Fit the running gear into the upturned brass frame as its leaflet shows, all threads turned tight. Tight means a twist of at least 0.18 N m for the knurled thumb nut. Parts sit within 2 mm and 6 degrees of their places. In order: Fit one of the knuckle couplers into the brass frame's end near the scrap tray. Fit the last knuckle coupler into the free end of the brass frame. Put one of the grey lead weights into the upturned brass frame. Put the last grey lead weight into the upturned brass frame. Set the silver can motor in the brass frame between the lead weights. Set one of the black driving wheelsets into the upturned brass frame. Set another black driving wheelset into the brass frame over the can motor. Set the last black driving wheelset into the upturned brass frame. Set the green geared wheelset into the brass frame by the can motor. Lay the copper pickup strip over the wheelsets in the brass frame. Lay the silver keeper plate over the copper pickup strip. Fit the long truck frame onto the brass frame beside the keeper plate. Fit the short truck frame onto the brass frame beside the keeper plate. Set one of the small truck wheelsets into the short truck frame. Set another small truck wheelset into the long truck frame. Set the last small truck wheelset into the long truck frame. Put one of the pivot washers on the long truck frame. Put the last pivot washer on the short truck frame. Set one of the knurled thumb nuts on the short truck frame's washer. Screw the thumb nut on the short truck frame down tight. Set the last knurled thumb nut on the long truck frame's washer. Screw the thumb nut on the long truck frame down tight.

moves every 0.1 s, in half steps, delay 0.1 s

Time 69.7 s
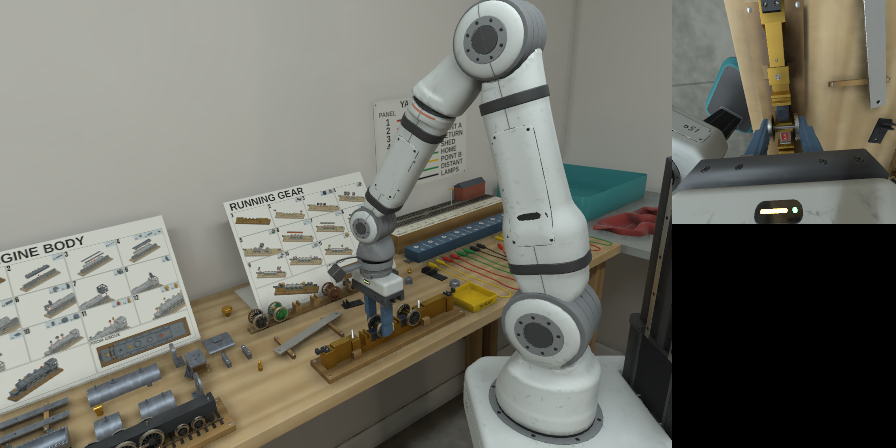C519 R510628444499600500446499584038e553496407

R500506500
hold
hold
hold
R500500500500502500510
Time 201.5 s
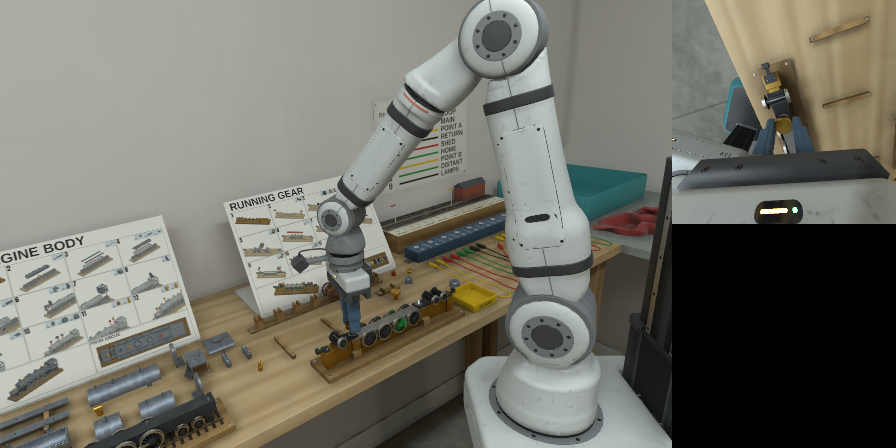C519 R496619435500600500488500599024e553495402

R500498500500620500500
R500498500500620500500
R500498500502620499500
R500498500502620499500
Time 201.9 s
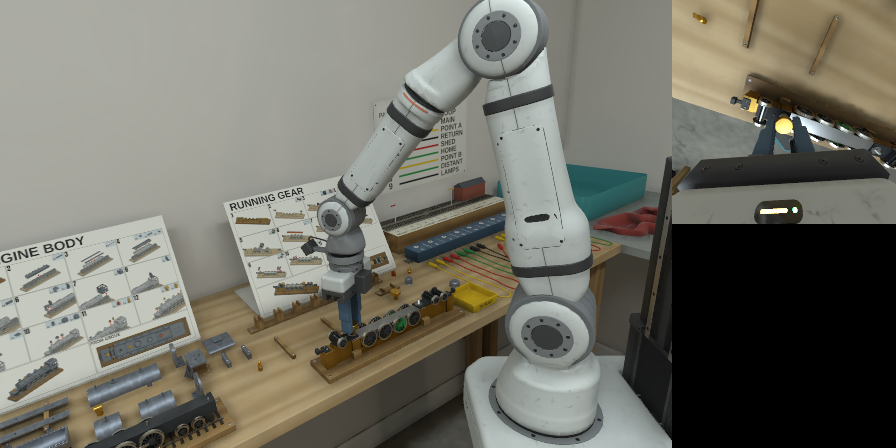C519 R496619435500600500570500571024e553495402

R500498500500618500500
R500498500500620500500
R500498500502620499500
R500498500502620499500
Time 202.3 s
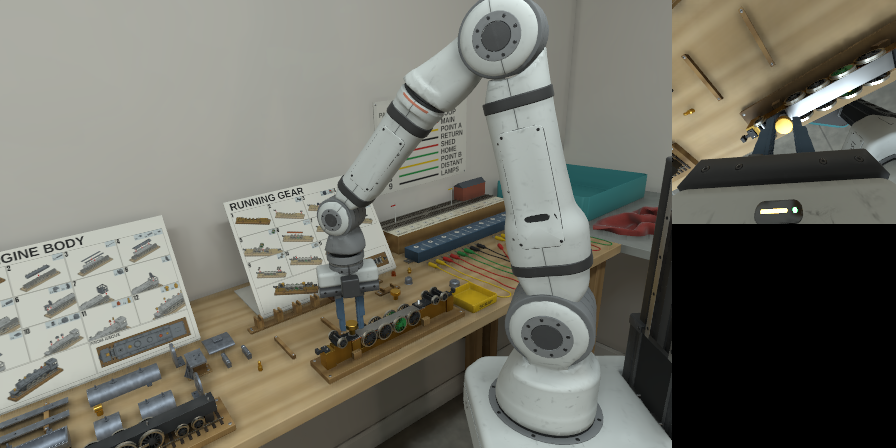C519 R496619435500600500599500490024e553495402

R500498500500620500500
R500498500500620500500
R500498500500620500500
R500498500500620500500
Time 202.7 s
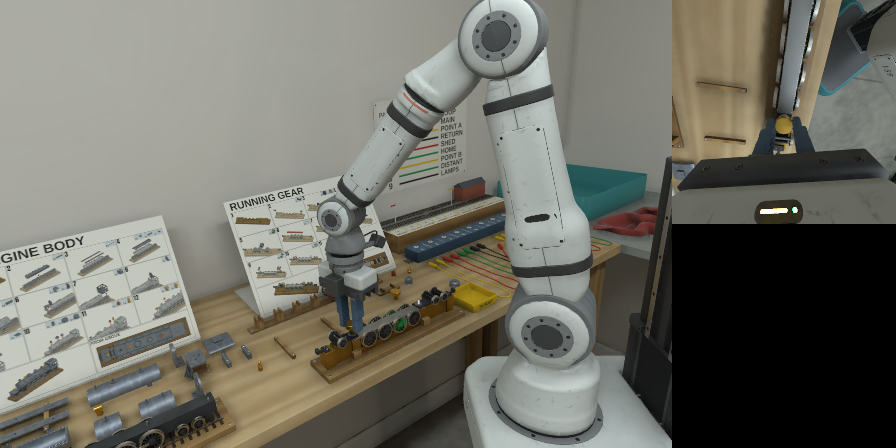C519 R496619435499600500554500416024e553495402

R500498500500620500500
R500498500500620500500
R500498500502592499500
R500498500502544499500
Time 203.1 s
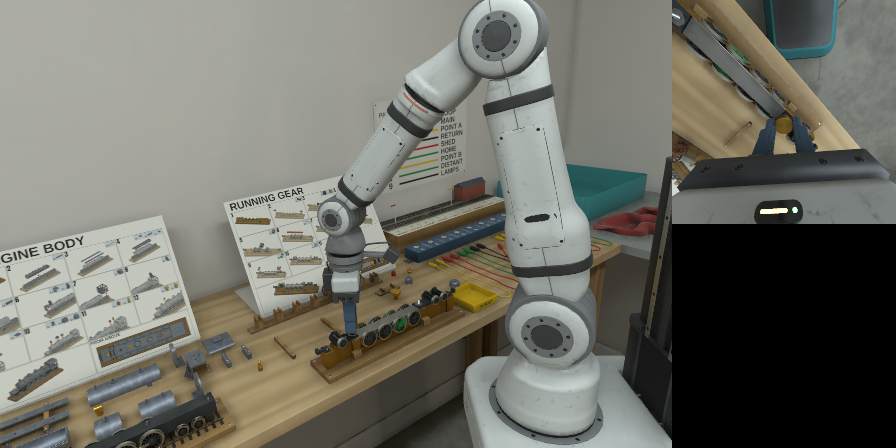C519 R496619435499600500475500403024e553495402

R499498498500512500500
hold
hold
R499498498500500500510
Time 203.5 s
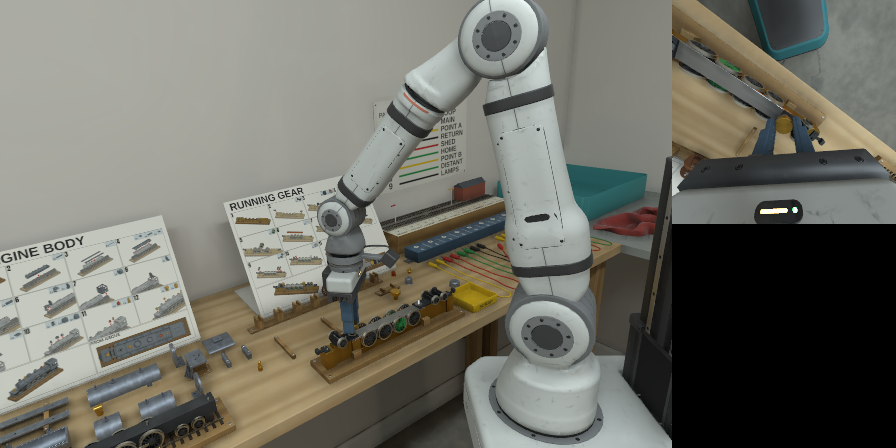C519 R496619435499600500470500405024e553495402

R499498498500500500507
hold
hold
R501500502500472500500
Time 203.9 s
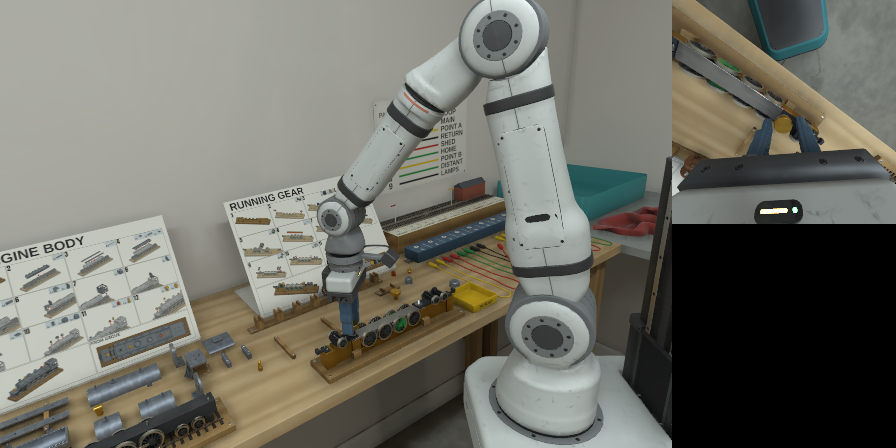C519 R496618435499600500470500405031e554495402

R502500499500424500500
R502500499500392500500
R500500500500382500500
R500500500500380500500
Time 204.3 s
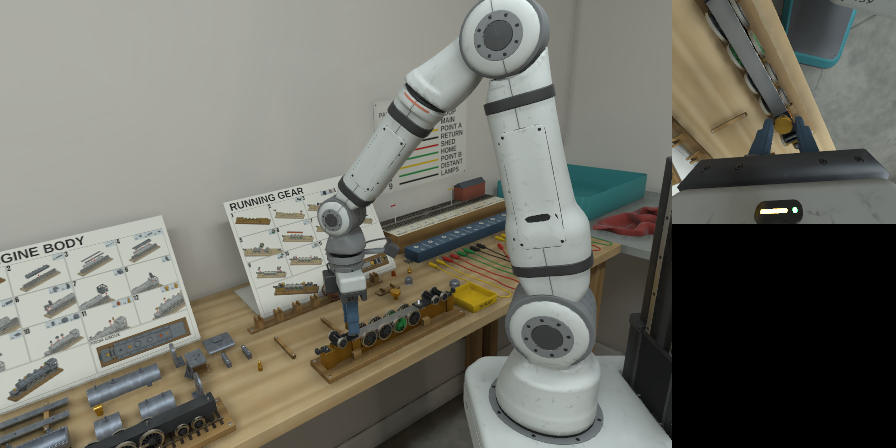C519 R496618435499600500538501408031e554495402

R500500500500380500500
R500500500500380500500
R501500502500380500500
R501500502499382498500
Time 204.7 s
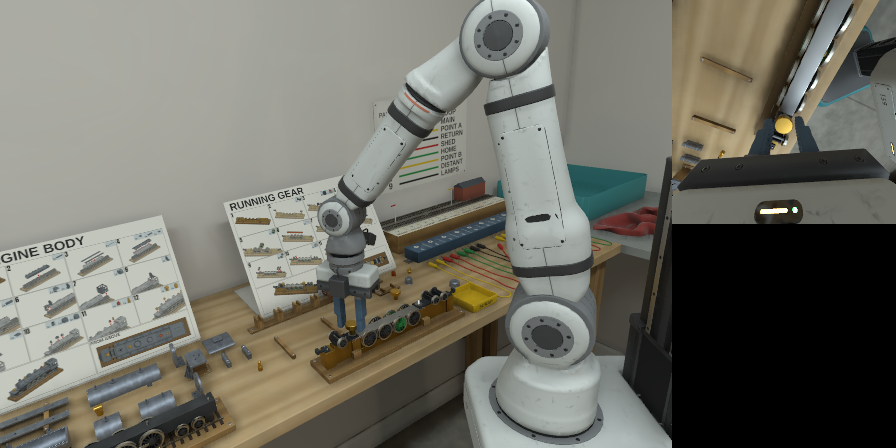C519 R496619435499600500596501473031e554495402

R500500500499382498500
R500500500500380500500
R500500500498380501500
R500500500500380500500
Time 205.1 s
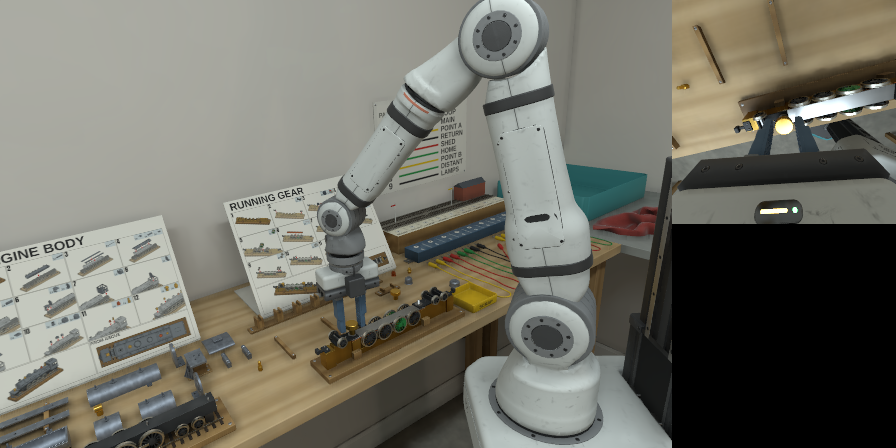C519 R496619435499600500582501558031e554495402

R500500500500380500500
R500500500500380500500
R501500502500380500500
R500500500500380500500
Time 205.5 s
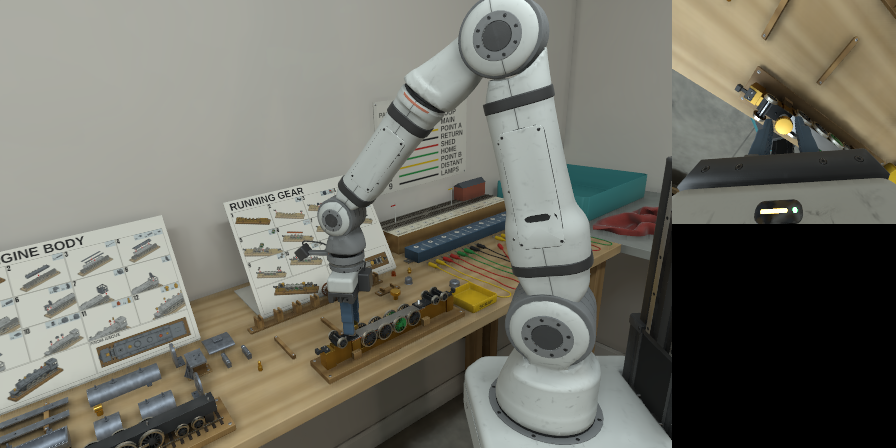C519 R496619435499600500505500600031e553495402

R500498500500380500500
R500498500500380500500
R500500500500382500500
R500500500500382500500
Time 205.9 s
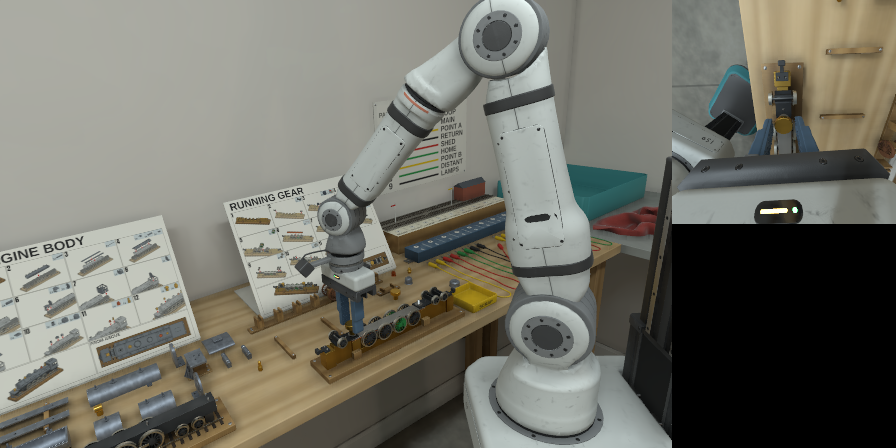C519 R496619435499600500426499567031e553495402

R500500500500380500500
R500500500500380500500
R499500498500380500500
R499500498500380500500
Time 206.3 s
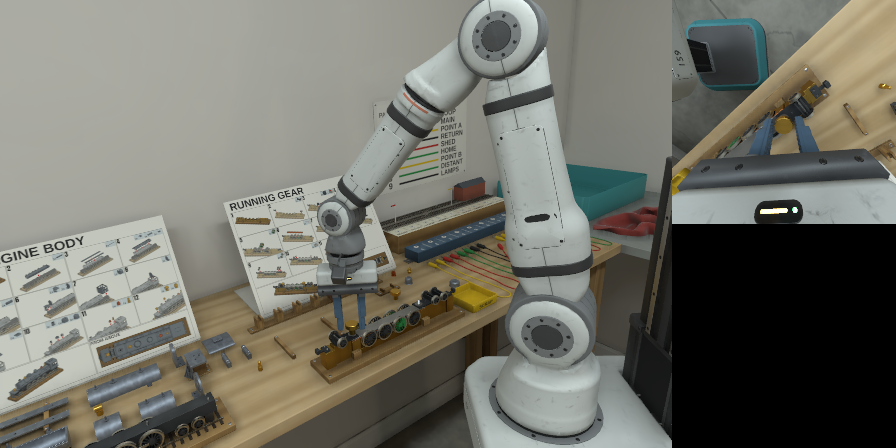C519 R496619435499600500401499483031e553495402

R500500500500380500500
R500500500500408500469
R500498500500454500500
hold
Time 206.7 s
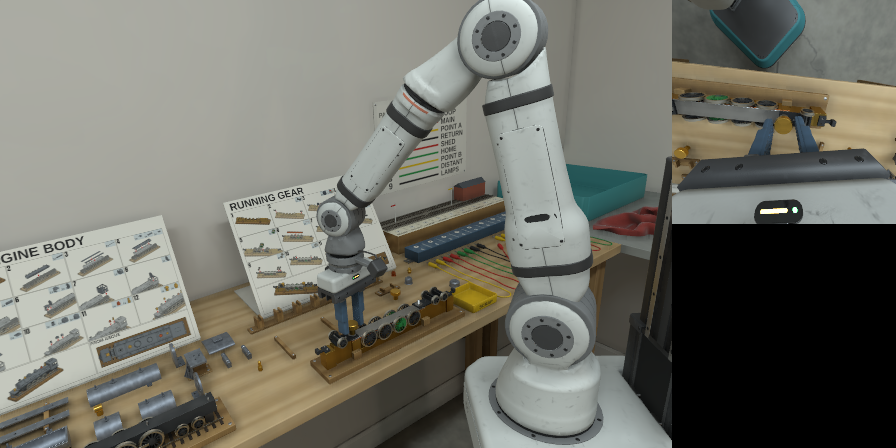C519 R496619435500600500431500427026e553495402

hold
hold
hold
R500500500500528500500
R498500501501576502500
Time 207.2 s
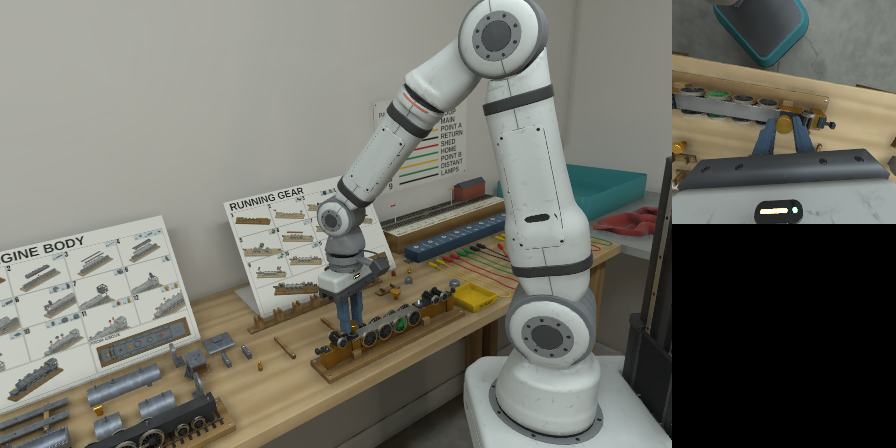C519 R496619435500600500426500432024e553495402

R498500501501608502500
R498500501500618500500
R498500501500620500500
R498500501500620500500
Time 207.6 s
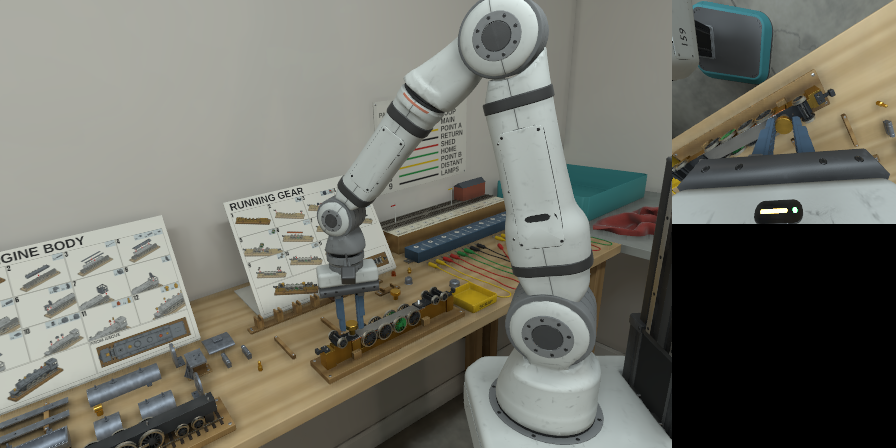C519 R496619435500600500401500511024e553495402

R498500501500620500500
R498498501500620500500
R498498501500620500500
R500498500502620499500
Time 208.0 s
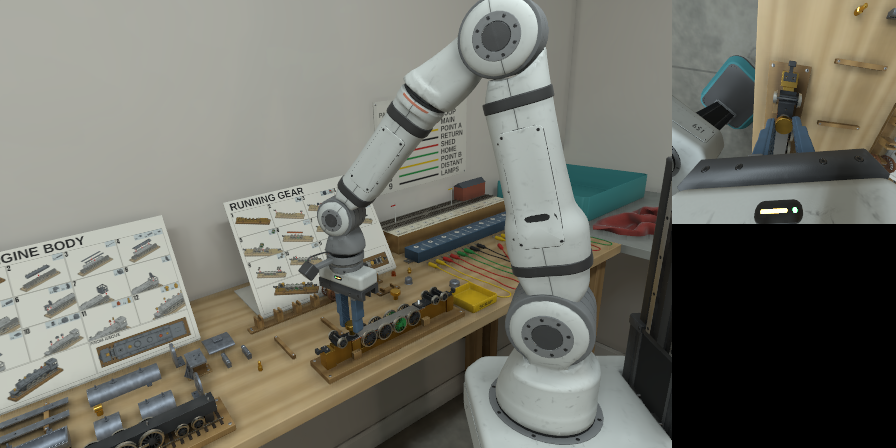C519 R496619435499600500446500584024e553495402

R500498500502620499500
R500498500500620500500
R500498500501620502500
R500498500500620500500
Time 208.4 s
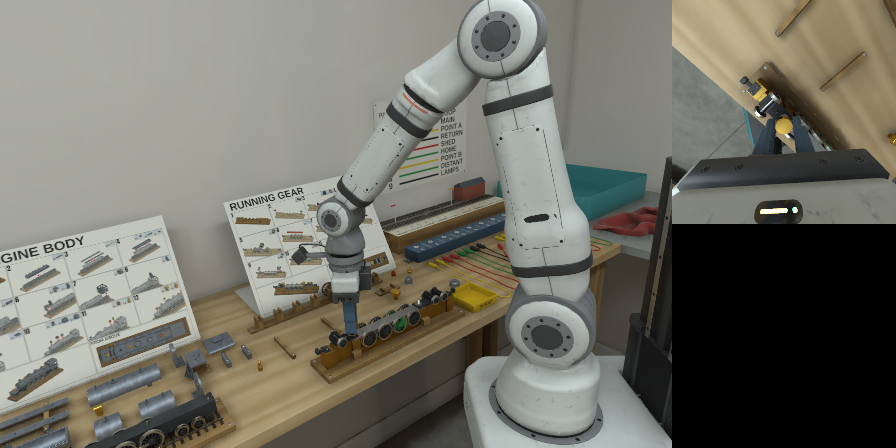C519 R496619435500600500532500595024e553495402

R500498500500620500500
R500498500500620500500
R500498500500620500500
R500498500502620499500
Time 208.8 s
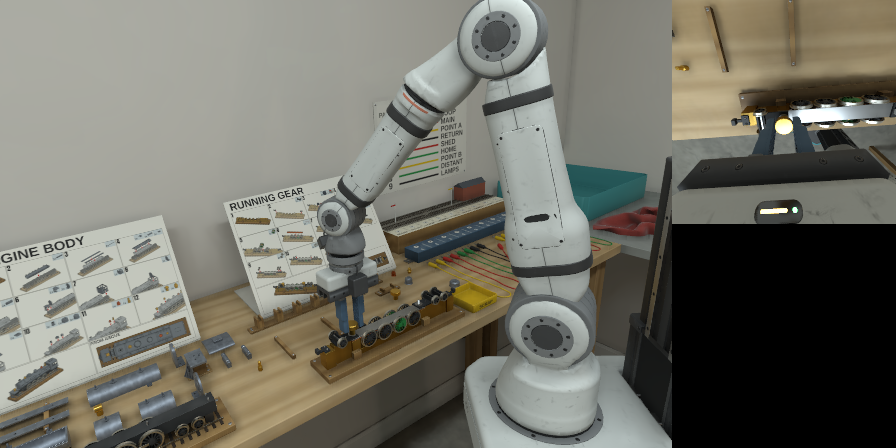C519 R496619435499600500594501534024e553495402

R500498500502620499500
R500498500500618500500
R500498500500618500500
R500498500500620500500
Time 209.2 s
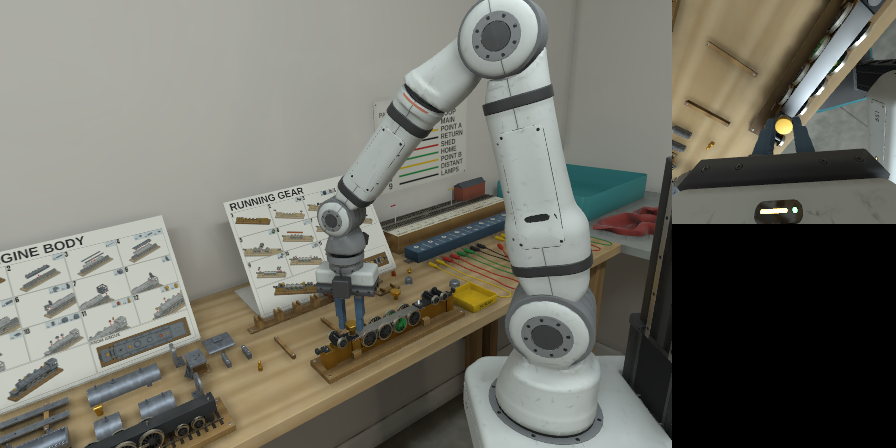C519 R496619435499600500585500448024e553495402

R500498500500620500500
R500498500500620500500
R499498498500620500500
R499498498500620500500
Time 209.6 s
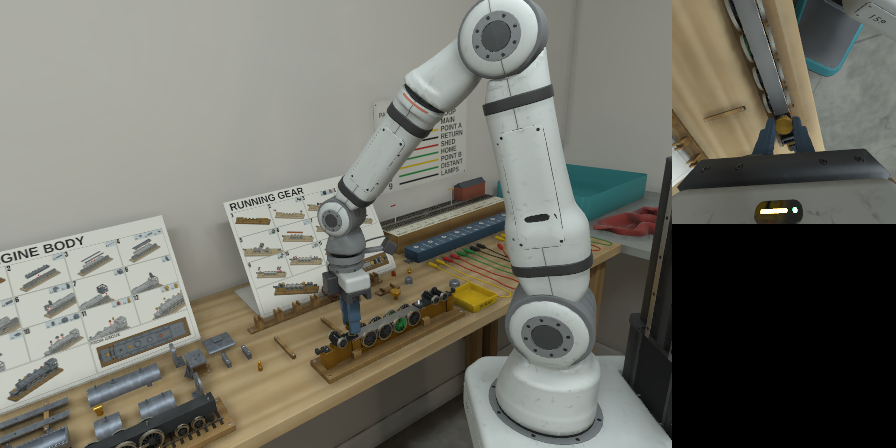C519 R496619435499600500513500401024e553495402

R499498498500594500500
R499498498500546500500
hold
hold
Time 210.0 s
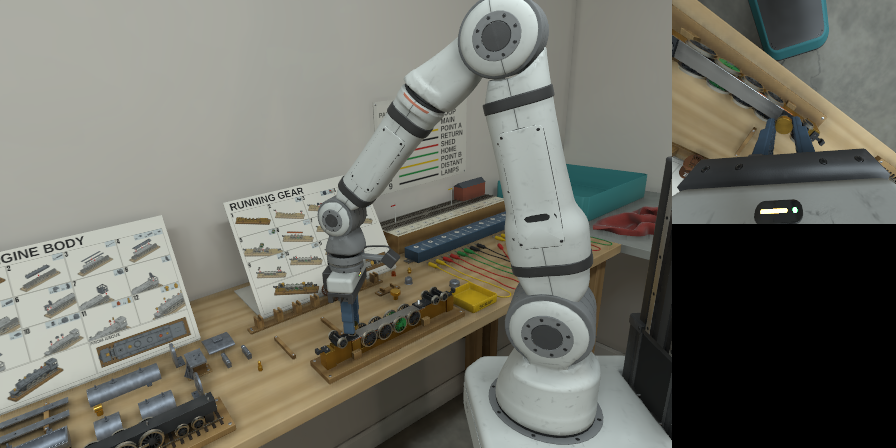C519 R496619435499600500470500405024e553495402

R499498498500500500510
R499498498500500500507
hold
hold
R500500500500490500500
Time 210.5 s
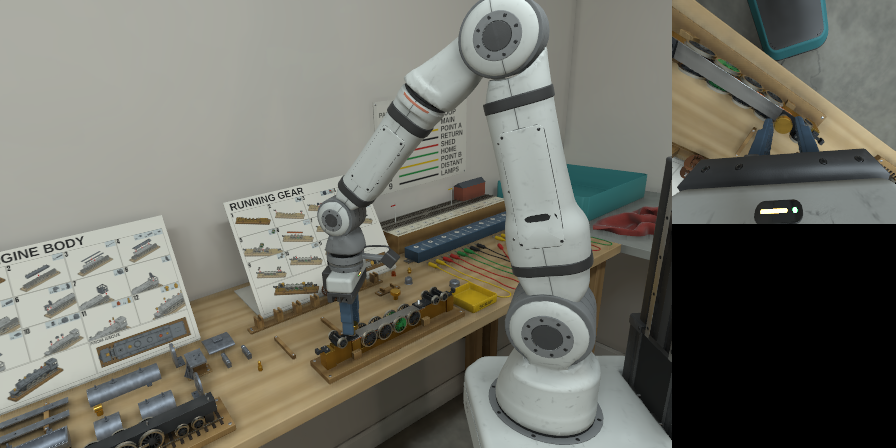C519 R496619435499600500470500405031e554495402

R501500502500450500500
R500500500500408500500
R500500500500388500500
R502500499500384500500
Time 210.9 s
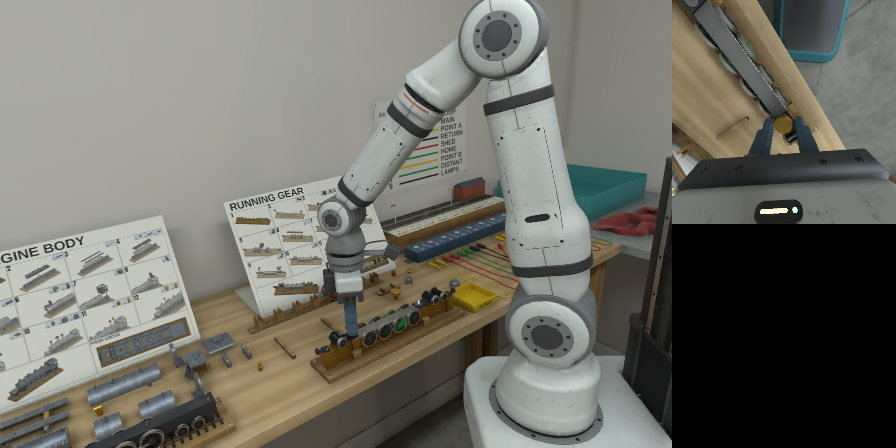C519 R496619435499600500526500404031e553495402

R502500499500384500500
R500500500500384500500
R501500502500384500500
R501500502500384500500
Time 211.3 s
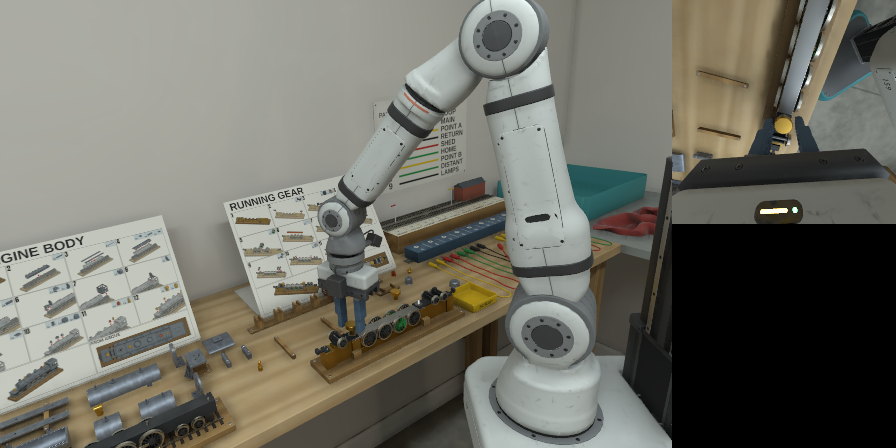C519 R496619435499600500591501458031e554495402

R500500500500384500500
R500500500500384500500
R500500500500384500500
R500500500500384500500
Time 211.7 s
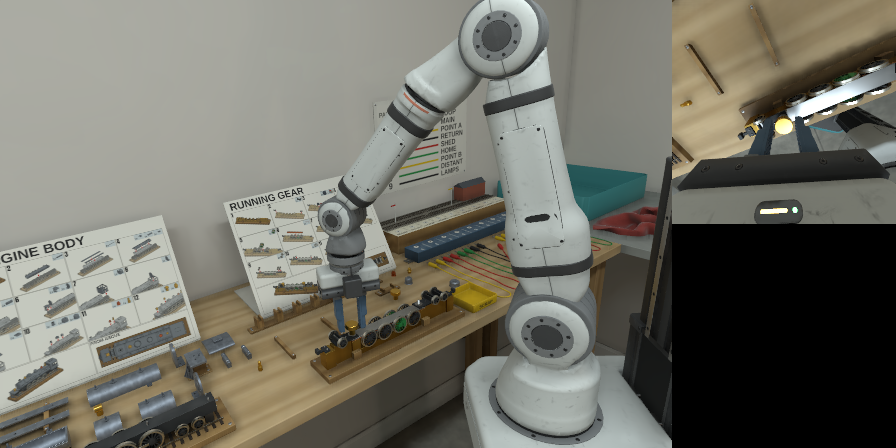C519 R496619435499600500591501542031e554495402

R500500500499384498500
R500500500499384498500
R498500501500384500500
R500498500500384500500
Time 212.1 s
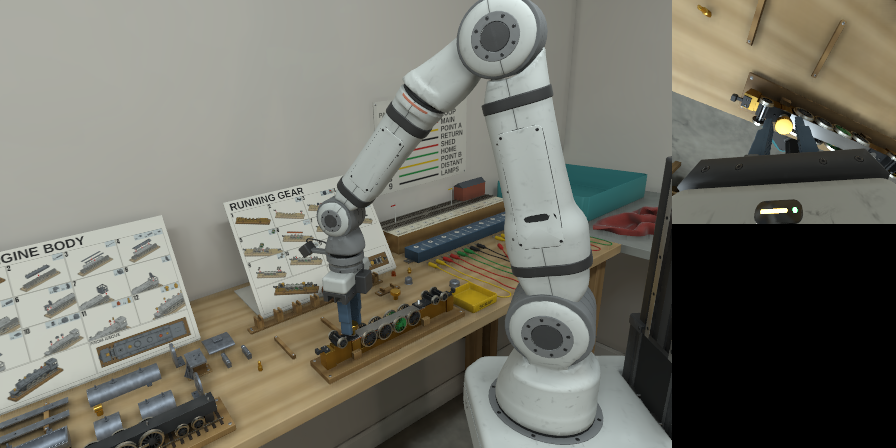C519 R496619435500600500526500597031e553495402

R500498500500384500500
R500500500500384500500
R500500500500384500500
R500500500500384500500
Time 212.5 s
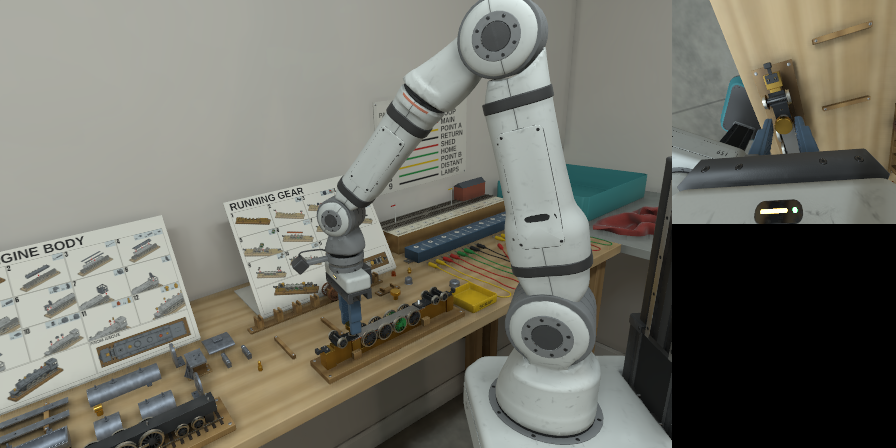C519 R496619435500600500443499582031e553495402

R500500500500384500500
R500500500500392500469
R500500500500434500500
R500500500500476500500
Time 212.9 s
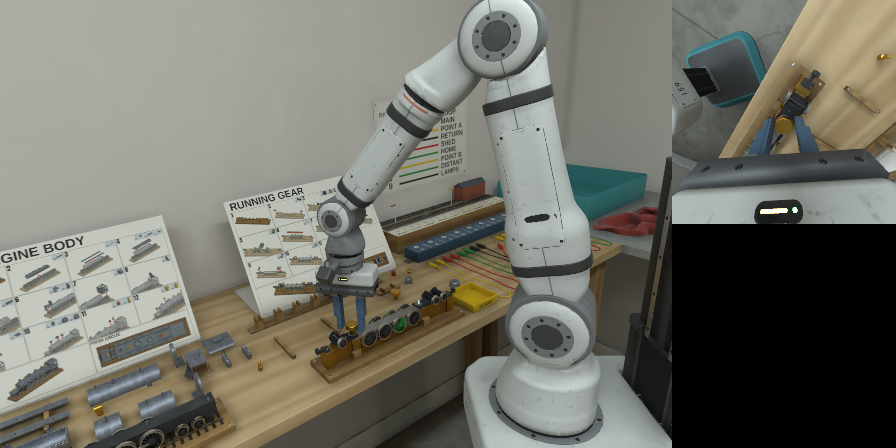C519 R496619435499600500403499525031e553495402

hold
hold
hold
R498498501500508500500
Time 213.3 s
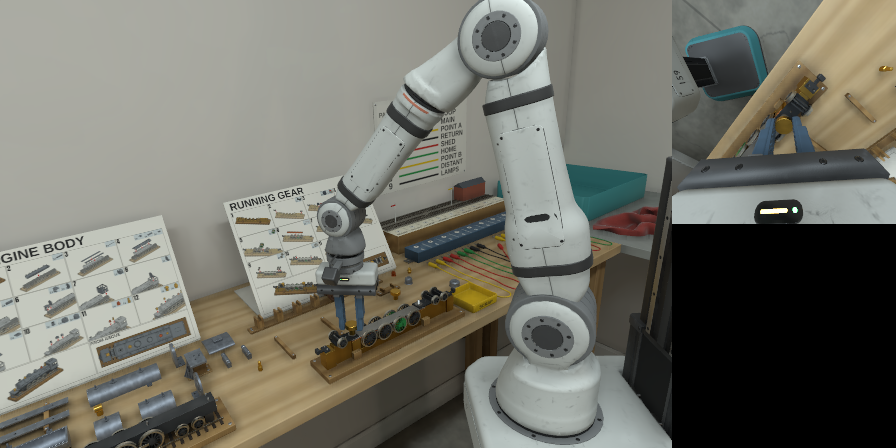C519 R496619435500600500403499523024e553495402

R498498501500548500500
R498498501500592500500
R498498501500614500500
R500498500500618500500
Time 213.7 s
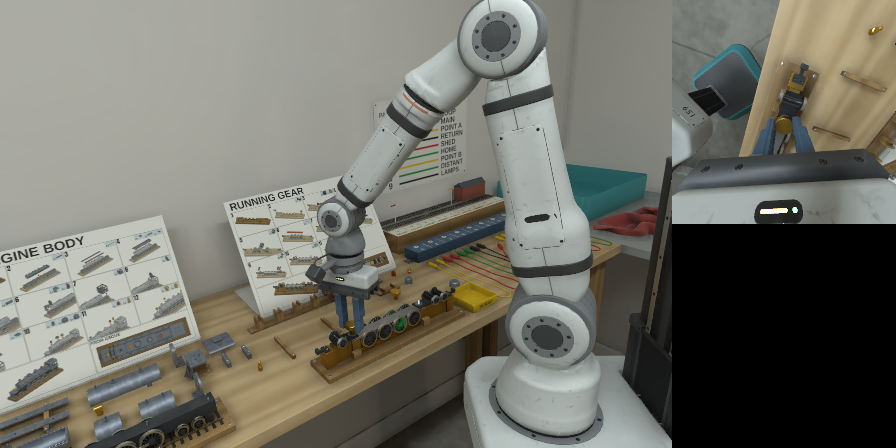C519 R496619435500600500430500571024e553495402

R500498500500618500500
R500498500500616500500
R500498500500616500500
R500498500502616499500
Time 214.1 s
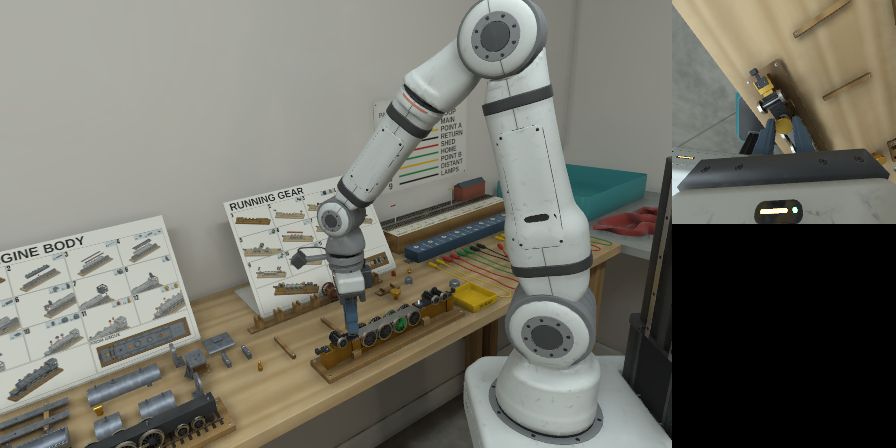C519 R496619435500600500510500600024e553495402

R500498500502616499500
R500498500500616500500
R500498500500618500500
R500498500500618500500
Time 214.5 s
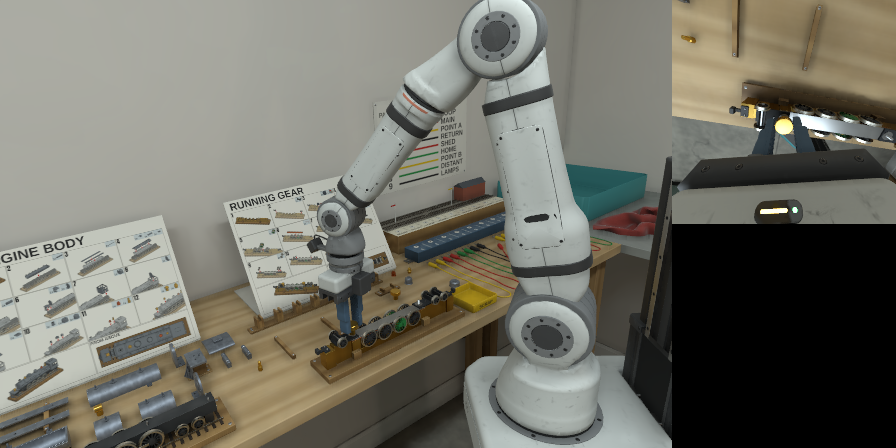C519 R496619435500600500582500557024e553495402

R500500500500616500500
R500500500500618500500
R500500500500620500500
R499500498500618500500
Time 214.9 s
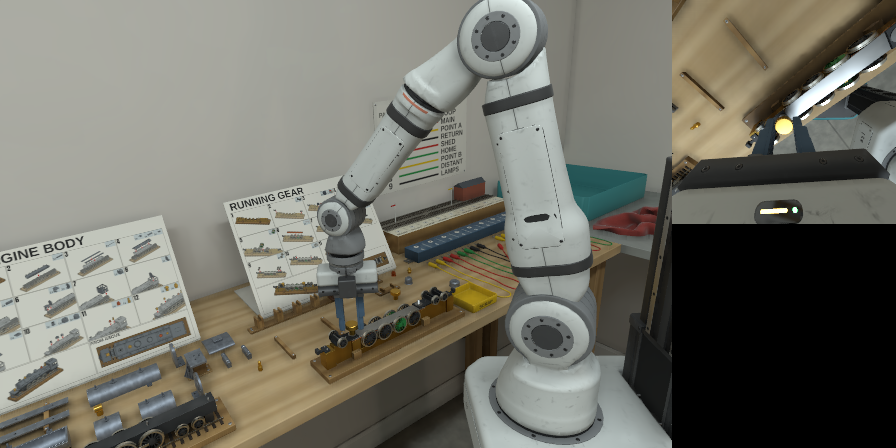C519 R496619435499600500597500474025e553495402

R499500498502618499500
R500500500502618499500
R500500500500616500500
R500500500500618500500
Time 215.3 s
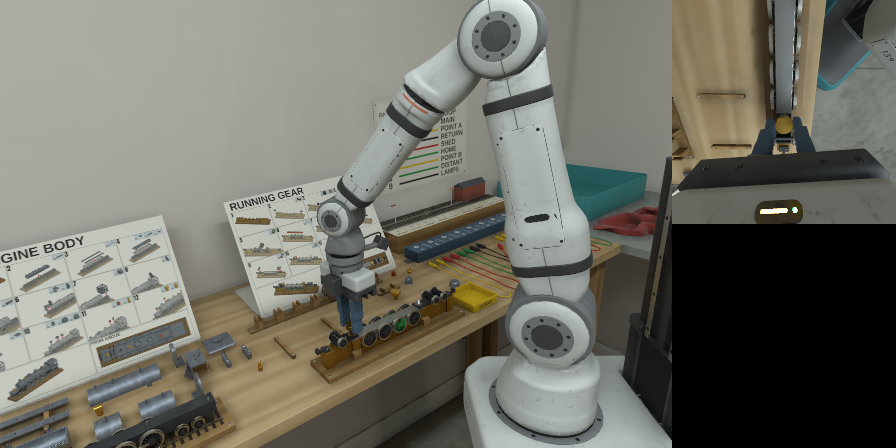C519 R496619435499600500543500410025e553495402

R500500500500618500500
R500500500500610500500
R502500499500570500500
hold
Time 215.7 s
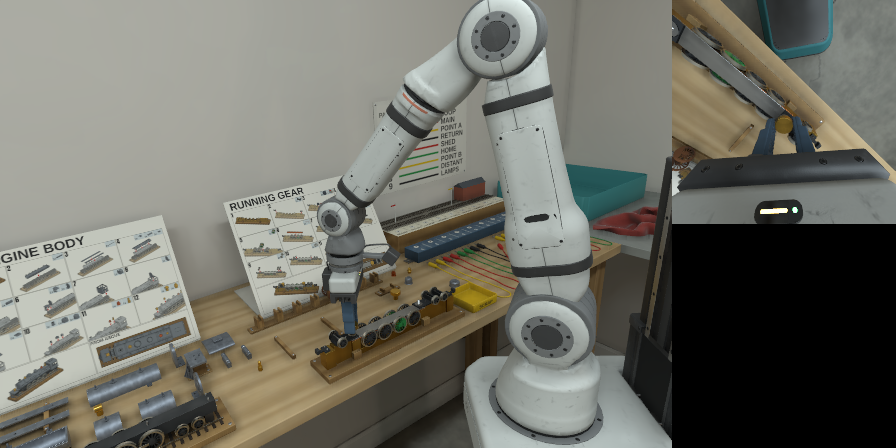C519 R496619435499600500473500404024e553495402

hold
R499500498500502500500
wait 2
R499500498500500500510
R499500498500500500509
hold
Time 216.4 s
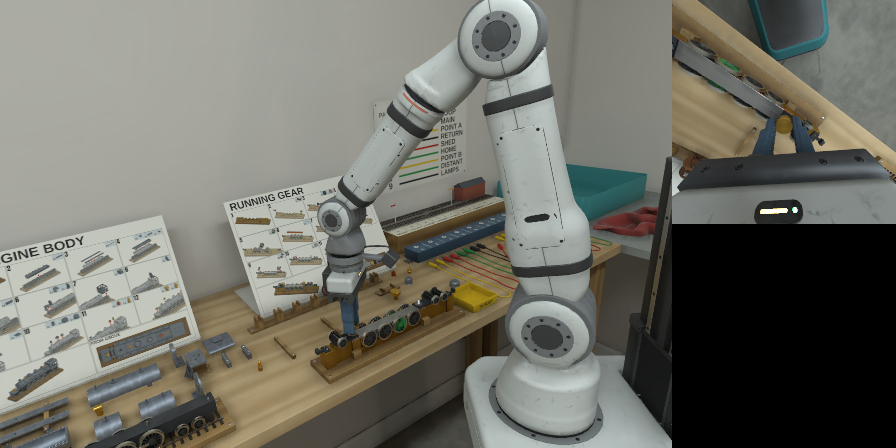C519 R496619435499600500471500404024e553495402

hold
hold
hold
hold
R500488500
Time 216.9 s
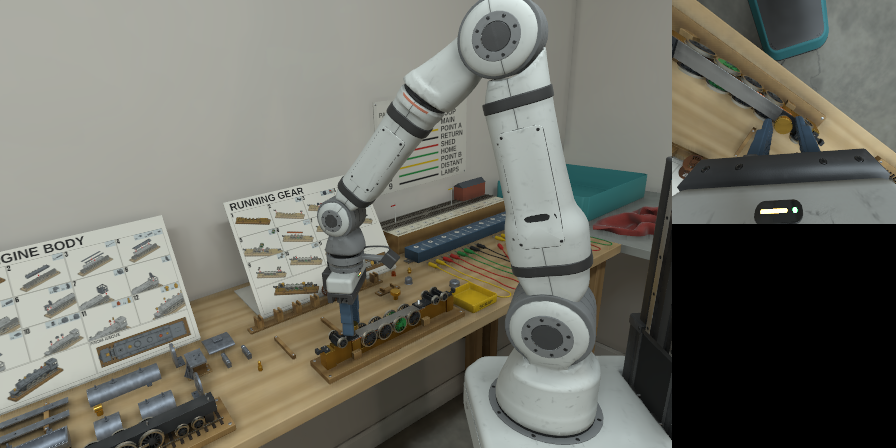C519 R496619435499600500470500404033e553495402

R501480502500500500504
R501480502500498500500
R502484506500492500500
R509490516500474500500
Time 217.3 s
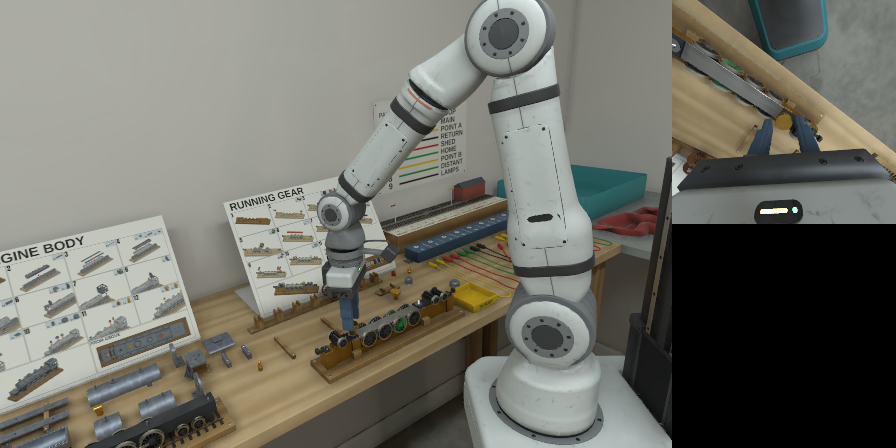C519 R496615435499600500472500404037e556494400

R516496529500456500500
R521500539500442500500
R523502545500432500500
R524500549500428500500
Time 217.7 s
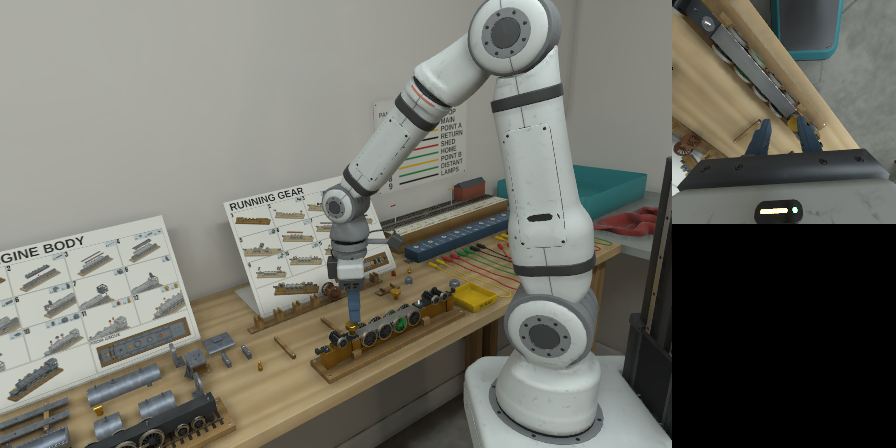C519 R499615442499600500507500400037e557494402

R524500549500426500500
R524500549502426499500
R526500546502426499500
R526500546500426500500
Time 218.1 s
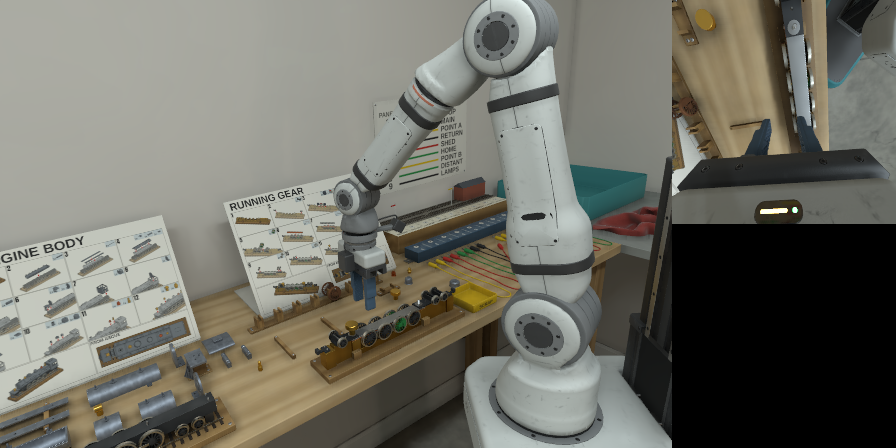C519 R505615453499600500558501419037e557495406

R524500549500426500500
R524500549500426500500
R524500547500426500500
R524504549502426499500
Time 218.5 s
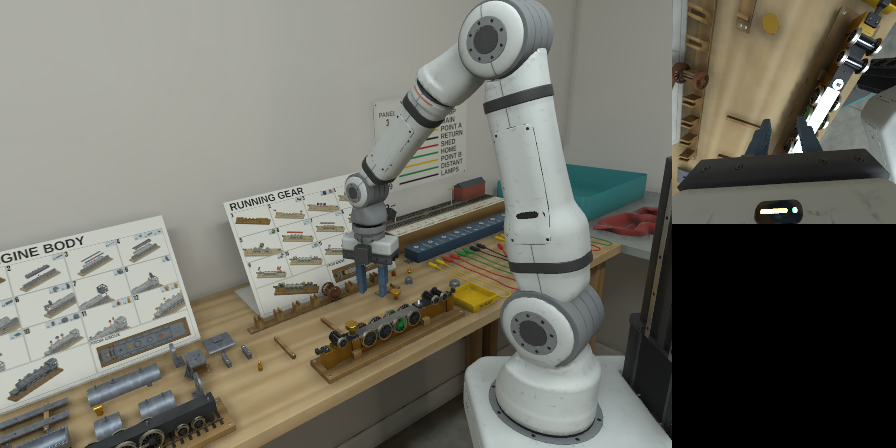C519 R510615463499600500592501461037e556496410

R524512549502426499500
R524520547500426500500
R524526547500426500500
R524528549502426499500
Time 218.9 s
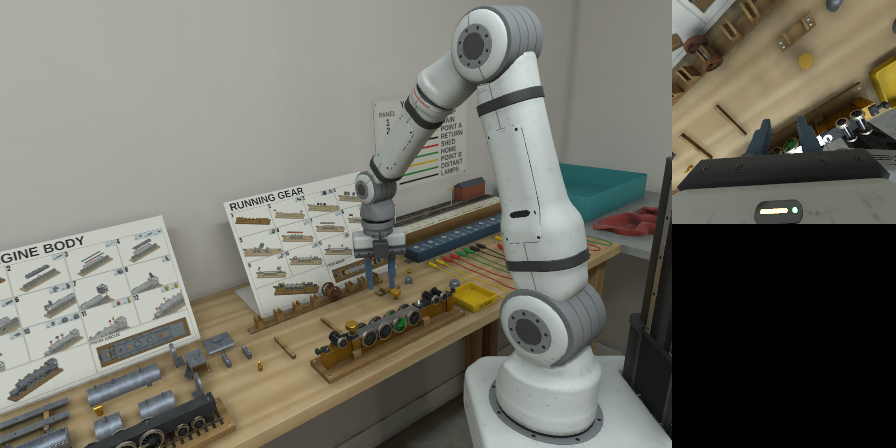C519 R515618474499600500599501516037e554498417

R526528548502426499500
R526528548500426500500
R524530547500428500500
R521528544502432499500
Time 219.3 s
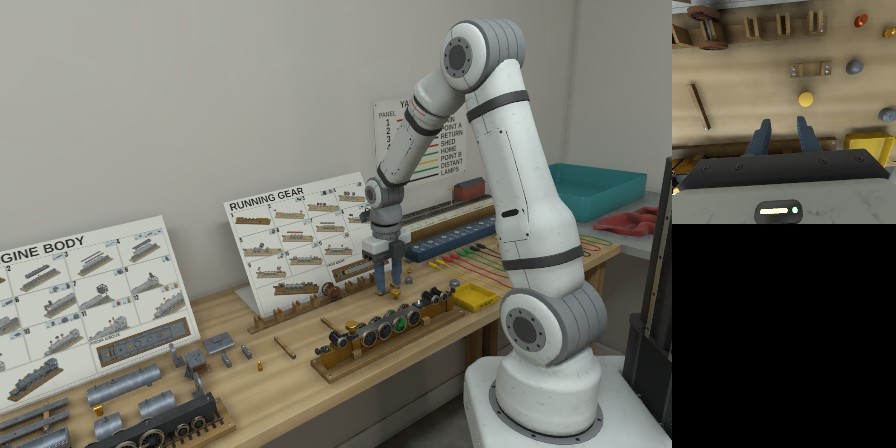C519 R521624484499600500576501565037e553501427

R519524538502440499500
R515516527500460500500
R507508515500478500500
hold
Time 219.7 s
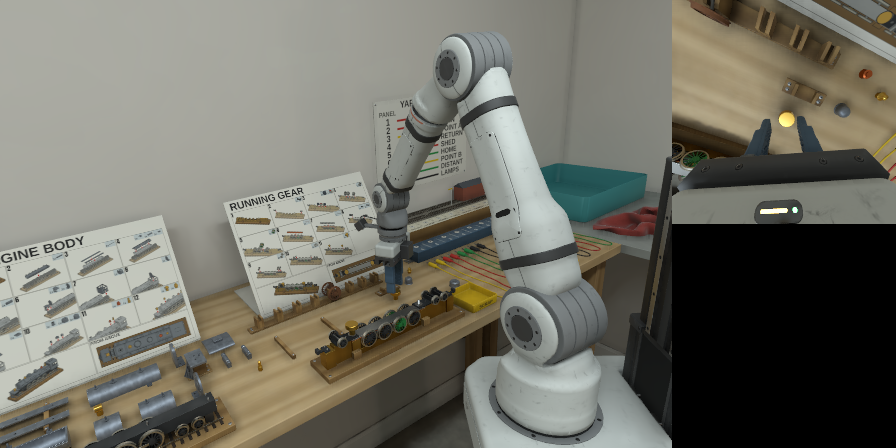C519 R524629491499600500547500589037e552504433

R500500500
hold
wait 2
R500506500
R500512500
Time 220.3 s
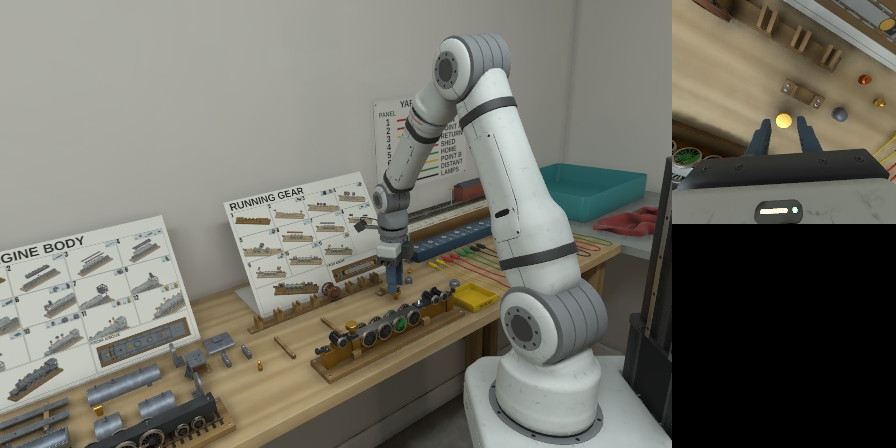C519 R525629492499600500545500589037e552504433

R500514500
R500514500
R500512500
hold
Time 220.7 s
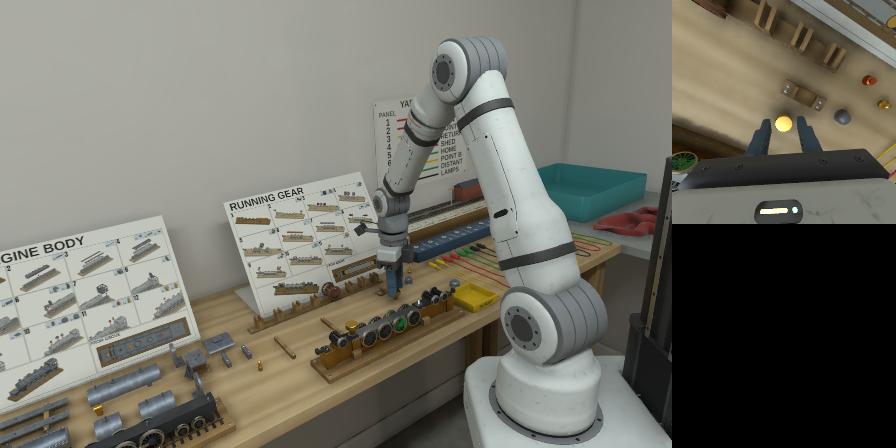C519 R524632492499600500545500589037e551505435

R500502500
R500500500500500500463
hold
hold
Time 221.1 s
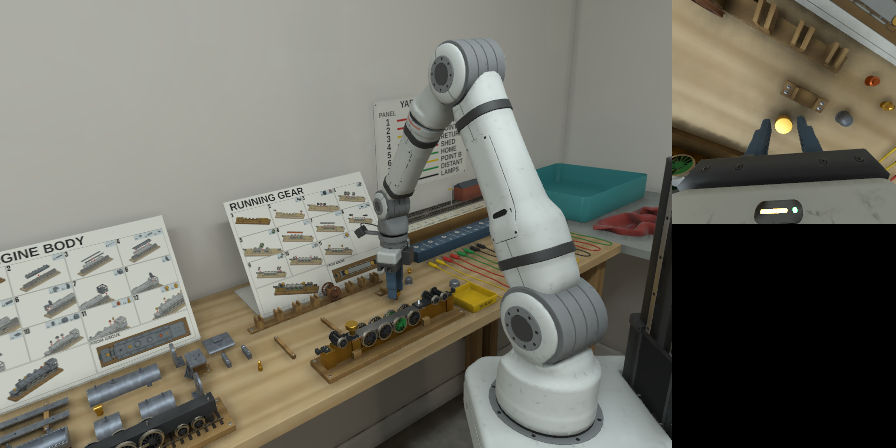C519 R524633492499600500545500589033e551505435

hold
hold
hold
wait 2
R501486497500498500500
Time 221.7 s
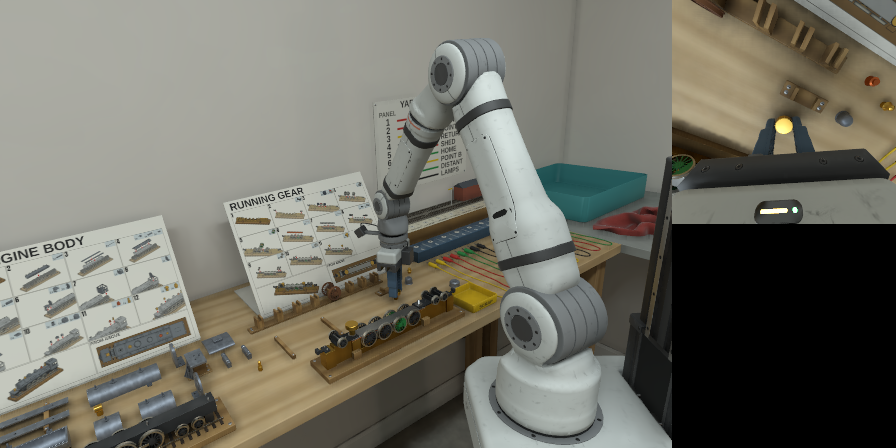C519 R524633492499600500545500589024e551505435

R501472496500492500500
R505452488500474500500
R506438479500454500500
R508434466500434500500
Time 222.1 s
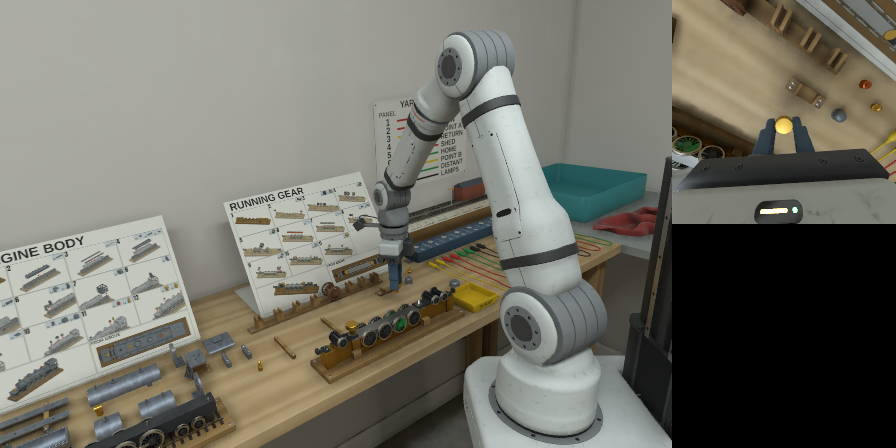C519 R525623489499600500527500596024e554501428

R510438459500418500500
R511458456500410500500
R512480454500406500500
R510494455500406500500
